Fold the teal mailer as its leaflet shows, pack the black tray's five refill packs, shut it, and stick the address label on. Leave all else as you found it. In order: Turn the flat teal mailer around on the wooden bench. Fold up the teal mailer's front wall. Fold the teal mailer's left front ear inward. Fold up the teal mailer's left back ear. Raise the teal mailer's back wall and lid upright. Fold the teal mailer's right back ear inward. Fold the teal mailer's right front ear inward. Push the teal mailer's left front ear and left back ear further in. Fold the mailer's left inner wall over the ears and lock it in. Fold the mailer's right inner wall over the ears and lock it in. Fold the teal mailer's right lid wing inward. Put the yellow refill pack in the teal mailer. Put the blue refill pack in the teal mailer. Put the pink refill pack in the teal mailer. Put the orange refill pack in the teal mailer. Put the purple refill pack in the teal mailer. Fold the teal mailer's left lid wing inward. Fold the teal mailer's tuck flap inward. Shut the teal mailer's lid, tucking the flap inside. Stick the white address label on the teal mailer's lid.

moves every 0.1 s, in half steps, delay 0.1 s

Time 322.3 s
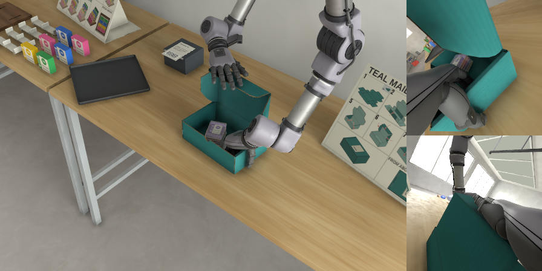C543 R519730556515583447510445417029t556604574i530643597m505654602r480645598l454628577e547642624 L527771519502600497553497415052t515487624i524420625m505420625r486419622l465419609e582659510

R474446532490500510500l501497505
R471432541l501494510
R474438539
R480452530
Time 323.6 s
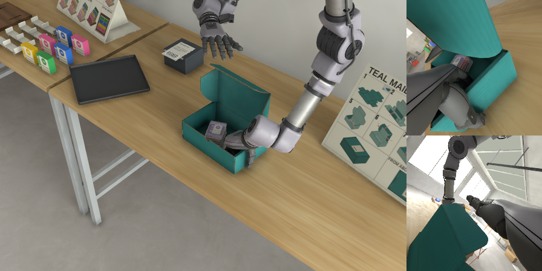C543 R511712565510581442513441420053t576559604i528624615m505632618r481633608l456619589e546632639 L527771519502600498553497415052t515487624i524420625m505420625r486419622l465419609e582659510

Rt442416529m500472510r502476515l504484514
Rt447445511i499487506m500482505r502484508l503488510
Rt472473499m500489502r501489504
Rt488490497i500498501l501496503
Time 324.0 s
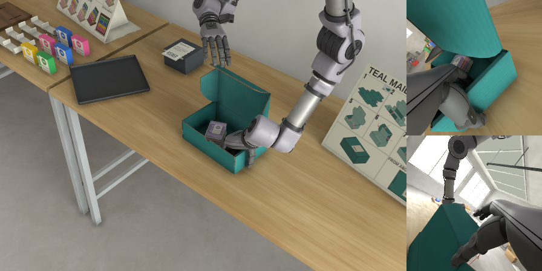C543 R511712565510581442513441420096t521492625i526606624m505609625r483611620l459606601e546632639 L527771519502600498553497415052t515487624i524420625m505420625r486419622l465419609e582659510

hold
Rl501497502
Rt498506501i499495501m500498500r500498500 Lt500501500i500497500m500491502r500499500l500499500
R492496503502488499500t499510501i499492501m500495500r500495500l501496502 L500486497502500503500t500504500i501493500m500487501r500496500l499495500
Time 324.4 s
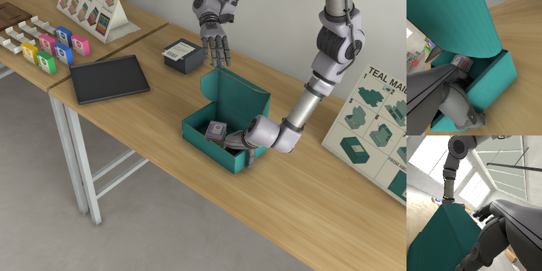C543 R511712565511581442514441420096t515492624i526602625m505606625r484605621l460602603e546632639 L527771519501600498553497415055t515487624i524418625m505417626r486419622l465419609e582659510

R481492504503476498500t500510501i499492500m500492500r501492500l501494503 L501454494512500509500t500508500i501488500m500482501r499493500l498492500
R475490503503470498500i499494500m500490500r501490500l502493503 L499432488521500512500t500510500i501490500m500491499r499490500l498492499
R475490503503468498500t500503500i500495500m500494500r501494500l501494503 L503428480526500515500t500509500m500498499r499491500l499494499
R475488503503466498500t500502500i500498500m500499500r500496500 L507430475530500518500m500503499l499497499
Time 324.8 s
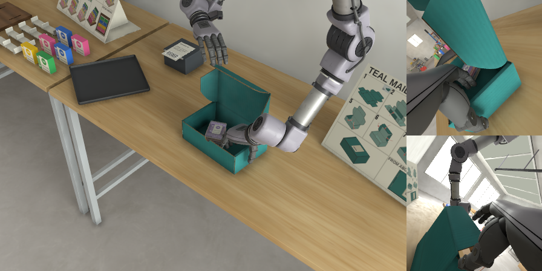C543 R507710566523582447528443423081t515500624i525595625m505596625r485595621l462594607e536636642 L527758517492599511553513416077t515497624i525407625m505404626r485408622l463410609e590657509

R474488505502466496500t500501500i500499500m500497500 L510432470531498519500r500498500
R476490505502468496500 L524436455529496519500
R481492504503472498500 L542436439527494517500
R488496501503482498500 L552430442525490517500
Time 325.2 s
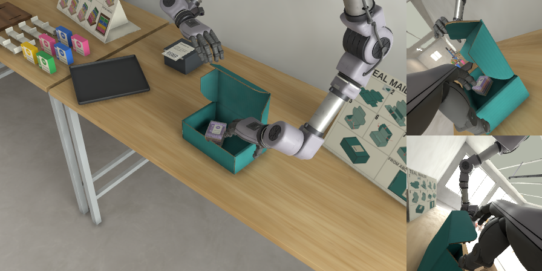C543 R502708567536582456545444431078t515501624i525594625m505593625r485594621l462593608e525642642 L532744508479592532551538423078t515500624i525407625m505406625r485406622l462407608e599654499

L550424461521488515500
L544416495518490514500
R500500500 L535408521517490513500
L528408539515488511500
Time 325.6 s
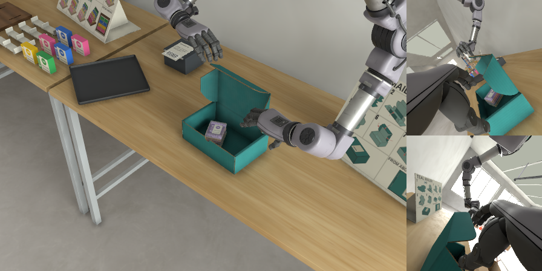C543 R502708567538582458546444432078t515501624i525594625m505593625r485594621l462593608e523643641 L540726506466585541553553434078t515500624i525407625m505407625r485406622l462407608e613644497

L528408544515488511500
L523420555513490511500
L515434568510492510500
L506460572508496507500
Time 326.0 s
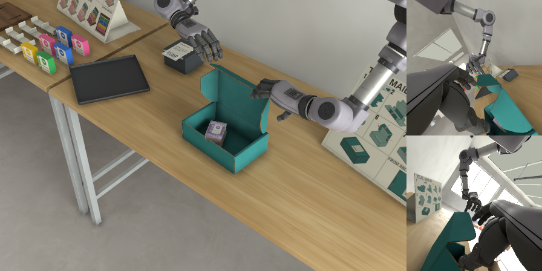C543 R502708567538582458546444432078t515501624i525594625m505593625r485594621l462593608e523643641 L545708518457578545553562443078t515500624i525407625m505407625r485406622l462407608e624632507

L500488564
L497500540
L499500516
hold
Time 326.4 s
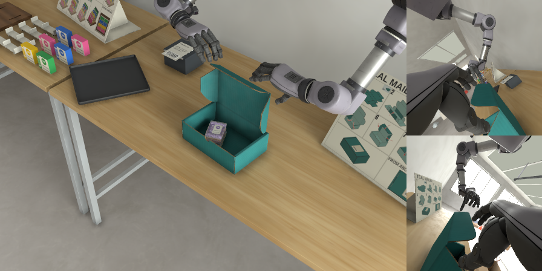C543 R502708567538582458546444432078t515501624i525594625m505593625r485594621l462593608e523643641 L544707527456577546553564444078t515500624i525407625m505407625r485406622l462407608e623630515

hold
R502512499 L498516501
R502526496 L496530501
R501532494 L493534500
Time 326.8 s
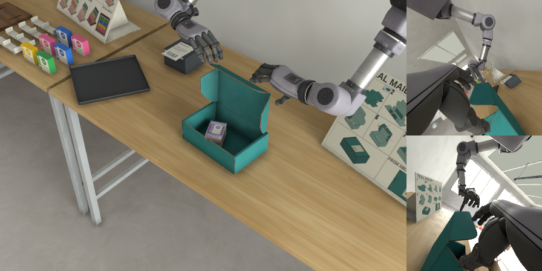C543 R502710567538582458546443432078t515501624i525594625m505593625r485594621l462593608e523644640 L544710527456577546552564444078t515500624i525407625m505407625r485406622l462407608e621632515

R502532496 L492536503
R503532498 L495538504502500499500
R503532498498498501500 L494536502
R505532494 L489530505
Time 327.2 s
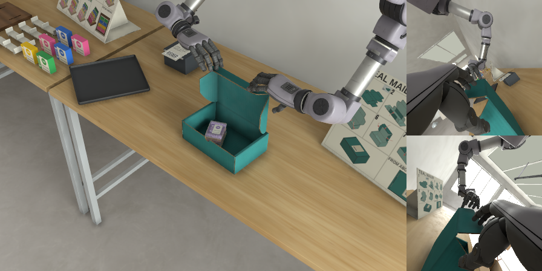C543 R503718566538582457547443433078t515501624i525594625m505594625r485594621l462593608e523648635 L542719528456576547553564445078t515500624i525407625m505407625r485406622l462407608e616638515

R508528491m500499501 L487520512
R510516490 L486510515
R512508486 L486504515
R514504485 L485502513
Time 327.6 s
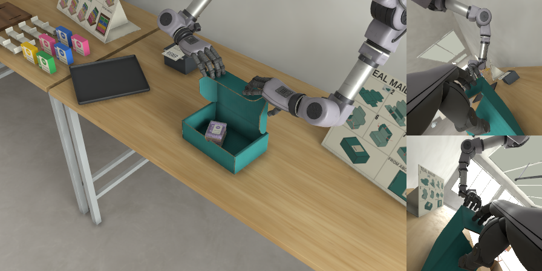C543 R505721564538582457547443433078t515501624i525594625m505594625r485594621l462593608e524650631 L539721531456577547553564444078t515500624i525407625m505407625r485406622l462407608e612640518

R514502485 L485500513
R513500488 L487500512
R511502487502502499500 L488500511
R494508482502512499500 L483506500499506498500
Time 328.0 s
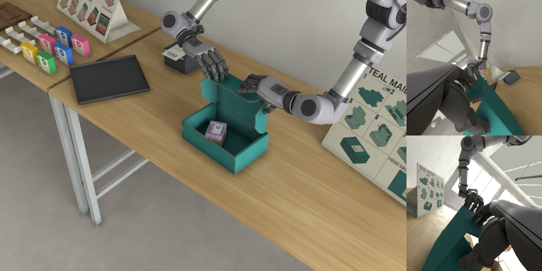C543 R507721561538582457546443432079t515499624i525594625m505594625r485594621l462593608e527650629 L536721533456577547553564444080t515501624i525407625m505407625r485406622l462407608e611641520

R477514475500524500500t500501501 L478514487495512496500
R468518469501530502500 L475520479495516496500t500498501
R470520472501530502500m500498500 L477522479496516495500
R475520476502526503500 L480520483496510495500t500497501
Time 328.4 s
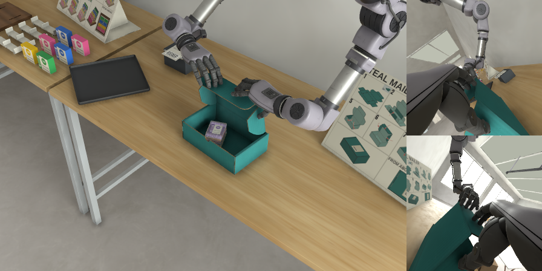C543 R501725555529582451532444424080t515499625i525594625m505594626r485594621l462593608e528651627 L532725530464580548548561437079t515501625i525407625m505406625r485406622l462407608e606646515

R479518481504524502500t501504501i500496501m500499500r500497500l501498501 L482518486496502498500
R481518484504522502500t501508501i499494501r501494500l501495502 L485520489496498498500i500502500r500503500l500502501
R481518484504522502500 L484522492495498496500t500494501i500505501m500504501r501505500l501504502
R483520483507522502500t500505500 L485524493495498496500
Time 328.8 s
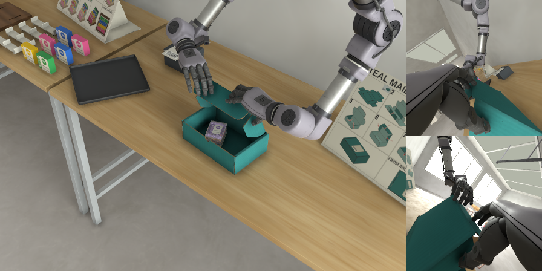C543 R496730550518584450518447417073t515503625i524590626m505593626r486588621l463588609e530651624 L527728526465581547549558436078t515498625i525408626m505402625r485410622l463411609e602649512

R483522483507524502500t500504500i500497500m500499500 L487528492495498496500t500495500
R483524483507524502500t500504500r500499500l500499500 L487530492494498495500r500501500
R485522486507522502500t500496499i500505499m500501499r500505500l499505498 L490528493494498495500i500503500
R491514494506514501500t500495499m500501500 L496520501495500496500
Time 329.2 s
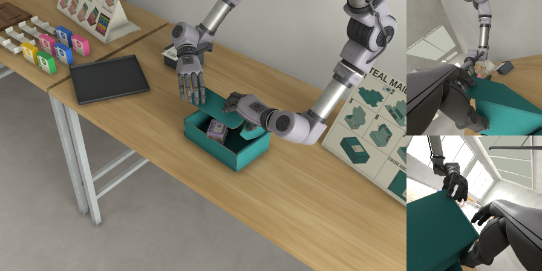C543 R492734547509587452506451413071t515504625i524589626m505592625r485589622l463588609e533652620 L525733524465583544552556436075t516495625i525409626m505403625r485412622l464413610e599652511

R499504498503506500500t501494499l499504499 Lt500498500m500506500r500501500l500499500
R500500500i500501500 Lt500497500i500503500
Rr500501500 L503504500r500501500
L501504502498500497500l500499499
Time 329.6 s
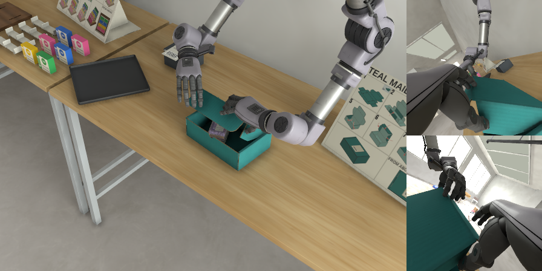C543 R491735547508588452503452412080t515498624i525593625m505593626r485593621l462592608e534652619 L524734524466583544552555435073t516495625i524410626m505404625r486412622l463413610e598652511

R499506498503500498500t501501500 L493506508498498491500t499501500i500499500m500503500r500498500l500498499
R494512495507500492500 L485508513499496486500t499507500i501494500m500499500r499492500l498493497
R490516493510500490500t501503501 L486514508501494492500t500511500i501491500m500495501r499489500l498491497
R488520491512498489500 L492520496506492501500t500509500i501492500r499490500l498493497
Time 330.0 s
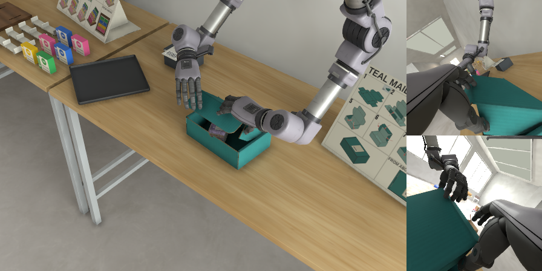C543 R490738546512590458501457410080t515498624i525593625m505593626r485593622l462592608e531653618 L522736525469585543557553437089t515505625i525402626m505401625r485403622l462404606e596653512

R494522495504494492500t500503501 L497524492506490505500t500505499m500497501
R494522499495490496500 L497526492506492505500t500502499m500499500r500498500
R496520505487494502500 L500522493506492505500t500498501i500502501m500501500r500503500l500499500
R496518505483500507500t500502500 L501520492505492504500t500492502i500505501m500503500r500505500l500501500
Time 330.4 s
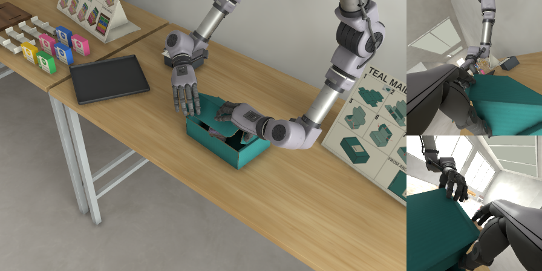C543 R489742546516588455505454411078t515500625i525593625m505593626r485593622l462592608e525657615 L521740523463581546559558444095t515508624i526398626m505398625r485401622l462406607e592655510

R500518507482504509500 L504516492505494504500m500503500
R500518507483506507500 L502516493505494504500m500504500
R498516504489510505500 L504516495506494505500t501498500r500501500l500499500
R497516502494512502500 L504514495506496505500m500503500
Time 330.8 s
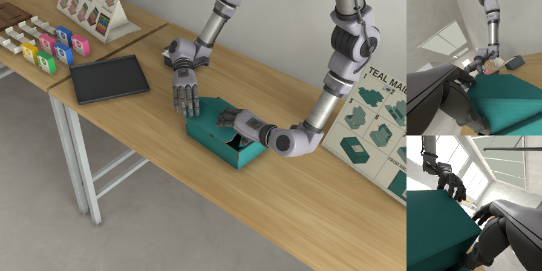C543 R488746547508582444502443418076t515502625i525593625m505593626r485593622l462592608e523658612 L522744522457577548559564450085t515501626i525402626m505400625r485405622l462406607e589657507

R497512500497508500500t501500500 L504512495506498505500t500499500i500503500m500503500r500501500l500501500
R499508498500504500500 L500508497504498505500t500498500m500502500r500502500l500502501
Rt500497499 Lt500499500i500502500
L500504500t499502499i500501500
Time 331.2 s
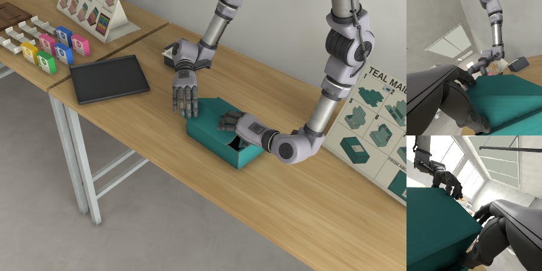C543 R488746548507582443500443418074t516504625i525593625m505593626r485593622l462592608e523658611 L522745521455574549558566453083t516499626i525402626m505401625r485406622l462407608e586658506

R502506496t499495499 Lt499504499i500501500
Rt499494500
R502506496500498500500 Lt499505499m500501500
R504508495506492501500t499493500 L501504502501504502500i500501500
R505508494511484502500t499492500 L501504502501506502500
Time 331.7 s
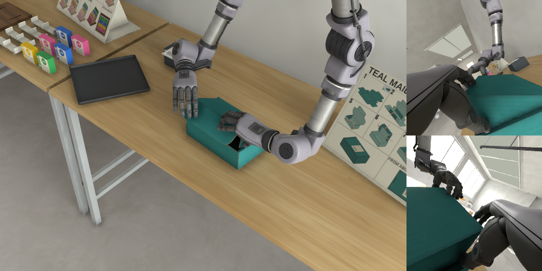C543 R488747547508585447504447415074t516504625i525593625m505593626r485593622l462592608e524658612 L522745521455574550557567452083t516499625i525402625m505400625r485407622l462407608e586659505

R507510492512482503500t499491499 L501504502500508500500t499505499
R507512492512482503500t499491499 L502504503500508500500i500500501
R508512494512482503500t498491499 L502506503500508500500
R509512496512484503500t498490499 L502506503499508498500
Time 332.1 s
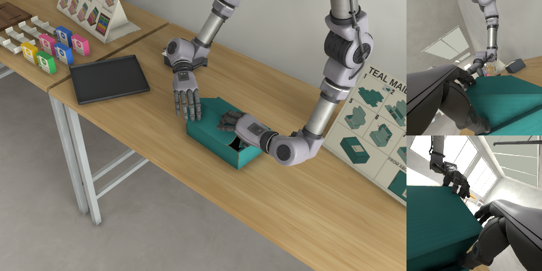C543 R489747546511589457514455412076t516502625i525593625m505593626r485593622l462592608e523658612 L522745521458574552555567450084t516499625i525402626m505399625r485407622l462407608e585659504

R509514496512484503500 L502506506497506500500
R510514497512484503500t498490498 L503506508497508500500i500500499
R512516499514478505500i500500501 L503506508496510498500
R513516501515472507500 L503506508496510498500
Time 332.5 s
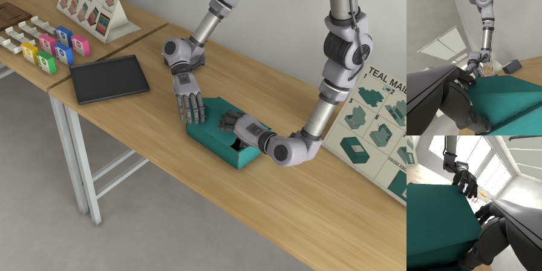C543 R491749545513595470530468410077t515501625i525594626m505593626r485593622l462592608e523658612 L522745521461576553553565446084t517499625i525401625m505400624r485407622l462407608e585659503

R514516502515470507500 L503506508496508498500
R512516503512472506500t498491498 L503508510495506496500t498506499
R511516505509480506500 L501510512489502495500
R506516505509490506500t497491498 L499510513484498492500
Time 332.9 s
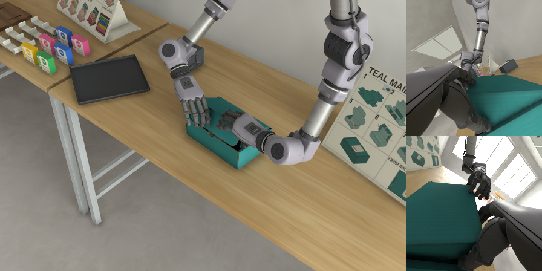C543 R493750545512597481545477413078t516500624i525593626m505593626r485593622l462592608e521659610 L522745522464578550554562443083t518499625i525401625m505400624r485407622l462407608e586659504

R505514504509498506500 L498512514482496489500
R504514502506504505500i500500499 L497514512481494487500
R502512503505506504500 L497516512479492485500
R502512503504508502500t497494500 L498516514481494484500
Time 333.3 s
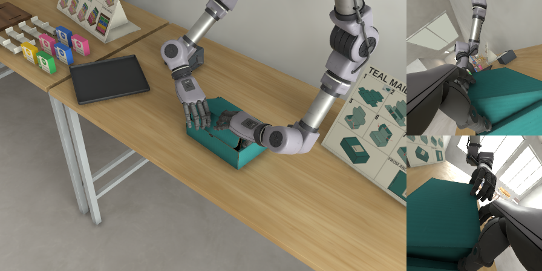C543 R493751545508599487544485411081t514497623i525593625m505593626r485593622l462592608e523659610 L521747522469587538563549440082t518498625i525400625m505402625r485407622l462407608e590656510

R501510504t498497500 L499514513487498489500
Rt499499500
R501506504497500500500t500502500
Rt501504500
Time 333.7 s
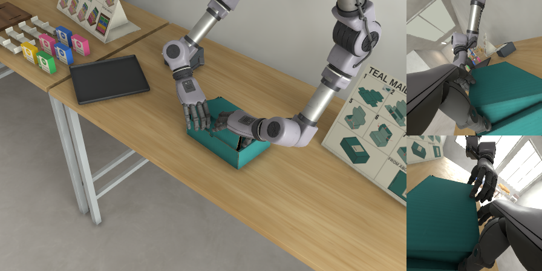C543 R493752545507599488542486410083t513495623i525593625m505593626r485593622l462592608e524659610 L520748522472590533567543439082t518498625i525400625m505403625r485407622l462407608e592655512

R500502503t501505501
R487496502500502500500t502505501
R472484506501504502500t502506501 L503510508497504500500
R450466517501504502500t501506500 L502510509492502496500
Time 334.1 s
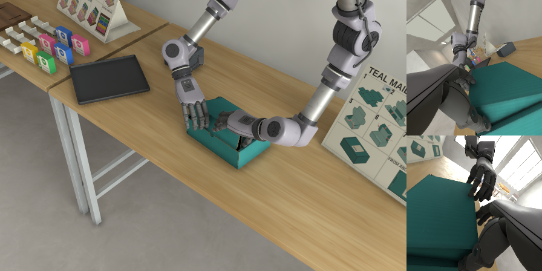C543 R488749546506599489540487409078t515500624i525593625m505593626r485593622l462592608e523659611 L520748523473591532567542439081t518498625i525400625m505403625r485407622l462407608e592655512

R439450532t500502500 L500512510490502493500
R441440545499496498500t500499500 L500510510488502491500
R452440553496490498500 L498510507486500491500
R477450557493480498500 L498510507486500491500
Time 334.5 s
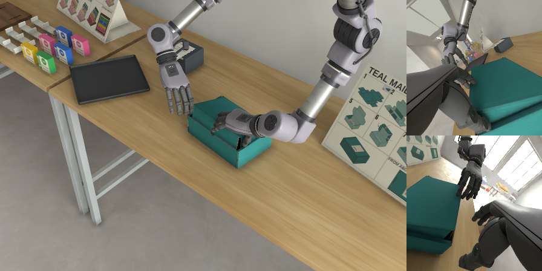C543 R478738554507599488543486411077t515501624i525593625m505593626r485593622l462592608e516657622 L520748523478594525570533437082t517499625i525401625m505403625r485407622l462407608e593654515

R497460557491472494500 L499510508487500489500
R507468554490468493500 L498506504488498491500t499504500i500500501m500498501r499493500l499495498
R506472552491468494500 L497506502488498491500m500498500
R506476545492474496500 L495506504487498489500m500498500l499496498
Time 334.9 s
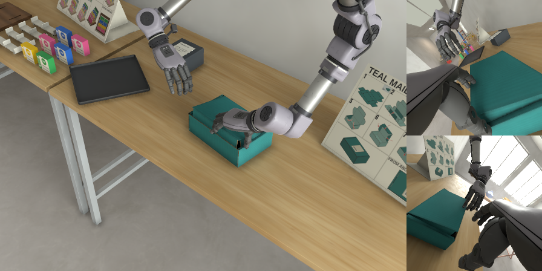C543 R478729567515597483563477426078t515500624i525593625m505593626r485593622l462592608e509653631 L519750524486598515573521435092t515507625i525400626m505400625r484400622l461403606e593653518

R505482534492482496500 L497506502487498489500
R503492518496490498500 L498506504487500489500
L498506504489500488500
R500500500 L497506502490498490500m500501500
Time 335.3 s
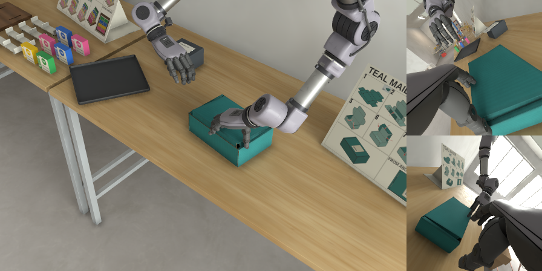C543 R478727571517597481567474431078t515500624i525593625m505593626r485593622l462592608e507651634 L519751524493599508575510434092t515507625i525401626m505399625r484400622l462405607e592652521

L498508501488500491500i500499499
L498506504488500491500
L498506504490500490500
L498506501491500492500
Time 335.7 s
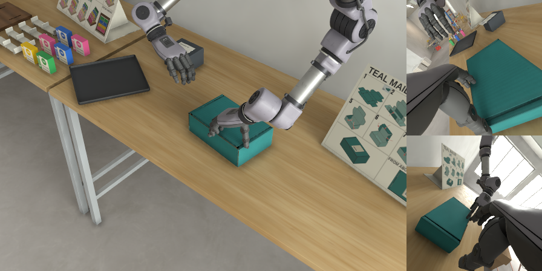C543 R479727571517597481567475430078t515500624i525593625m505593626r485593622l462592608e507651634 L519753525500600500575500434092t515507625i525400625m505400625r484400622l462405607e591652523

L499504498494500495500
hold
hold
L503484480
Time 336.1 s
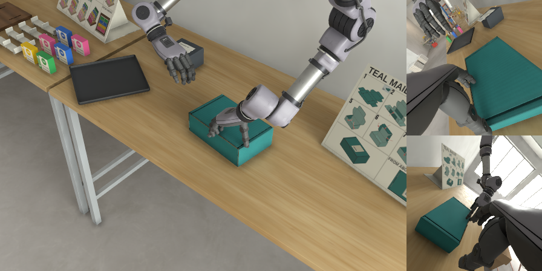C543 R479727571517597481567475430078t515500624i525593625m505593626r485593622l462592608e507651634 L519752525502600498575497434093t515507625i525400625m505400625r484400622l462404606e591651524

L507460462i500501501
L514442448
L522436449504502502500
L542438456510506510500
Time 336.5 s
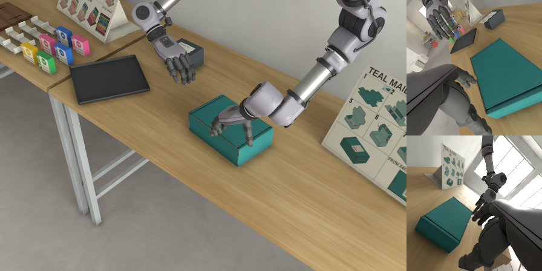C543 R478727571517597481567474430078t515500624i525593625m505593626r485593622l462592608e507651634 L523739514501600499575499433092t515507625i525400626m505400625r484400622l462404606e599649519

L562448469517508517500
L572456480523508521500
L569460482521508522500
L555470484516506518500
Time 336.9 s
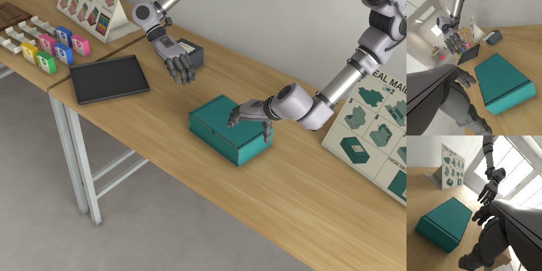C543 R479727571517597481567474430078t515500624i525593625m505593626r485593622l462592608e507651634 L537730510486598514569520430092t515507625i525400626m505400625r484400622l462404606e614641508

L542478489512504513500
L525488494508502507500
hold
hold
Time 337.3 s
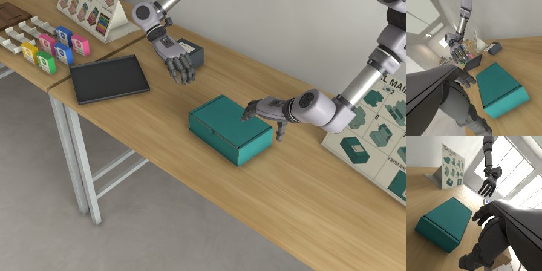C543 R478727571517597481567474430078t515500624i525593625m505593626r485593622l462592608e507651634 L541727509482597519567526430092t515507625i525400626m505400625r484400622l462404606e619638504

hold
R475498503499496498500
R452498505498490497500
R445496506498490497500
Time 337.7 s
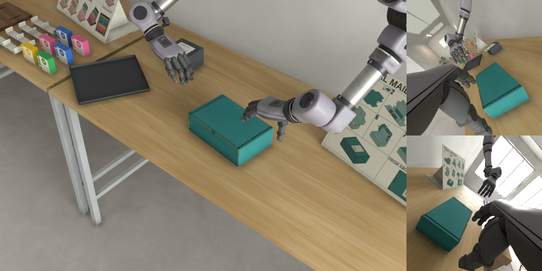C543 R472727571519596481570473434078t515500624i525593625m505593626r485593622l462592608e502653633 L541727509482597519567526431092t515507625i525400626m505400625r484400622l462404606e619638504

R458496506498492497500
R476498505
R491500502
hold
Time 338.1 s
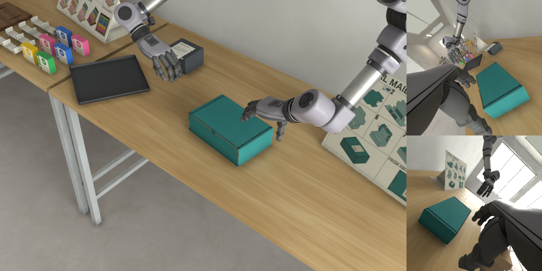C543 R468726572521596480571471436078t515500624i525593625m505593626r485593622l462592608e497654631 L541727509482597519567526430092t515507625i525400626m505400625r484400622l462404606e619638504

hold
hold
L498500501 B500500501
R501500504 L497500502500502500500 B500501503
R502500509500502500500 L495500504 B500502505
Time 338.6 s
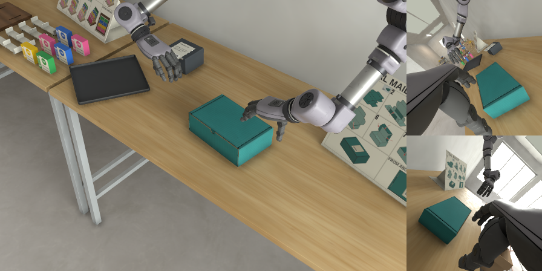C543 R468726572521596481571471436078t515500624i525593625m505593626r485593622l462592608e497653631 L541727509482597519567526430092t515507625i525400626m505400625r484400622l462404606e619638505

R501500512 L494500502500502500500 B500502507
R501500514500504500500 L492500503500504500500 B500503509
R500500517500504500500 L489500505500506500500 B500503511
R503502518500504500500 L490500507500506500500 B500504512
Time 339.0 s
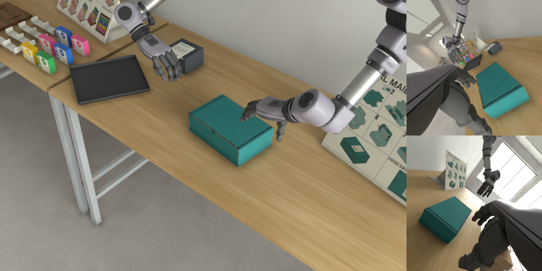C543 R468727572521596481572471436078t515500624i525593625m505593626r485593622l462592608e495652631 L541727509482597519567526430092t515507625i525400626m505400625r484400622l462404606e619639506

R501500522500506500500 L489500508501506502500 B500504514
R503500525500508500500 L488500507500506500500 B500505516
R503500528500508500500 L486500508500506500500 B500505517
R501500529500508500500 L484500509500508500500 B500506518
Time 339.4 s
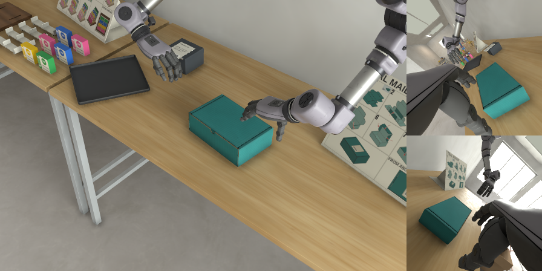C543 R468727572521596480571471436078t515500624i525593625m505593626r485593622l462592608e493649632 L541727509482597519567526430092t515507625i525400626m505400625r484400622l462404606e619641509

R502500530500508500500 L484500512502508499500 B500506520
R504500532500508500500 L483500510500508500500 B500507522
R502500533500508500500 L483500510500508500500 B500507522
R502500533500508500500 L481500511500508500500 B500507522
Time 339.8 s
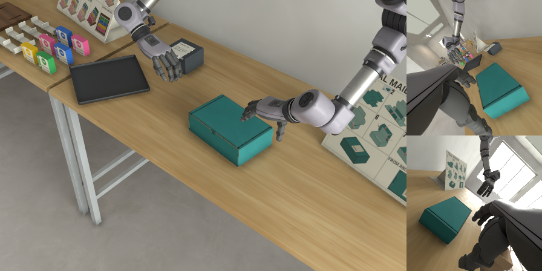C543 R468727572521596481571471436078t515500624i525593625m505593626r485593622l462592608e490645632 L541727509482597519567526430092t515507625i525400626m505400625r484400622l462404606e619644513

R503500535500510500500 L481500511500510500500 B500507523
R504500536500510500500 L481500511500510500500 B500507523
R503500538500510500500 L481500511500510500500 B500507524
R503500538500510500500 L479500513500510500500 B500507524
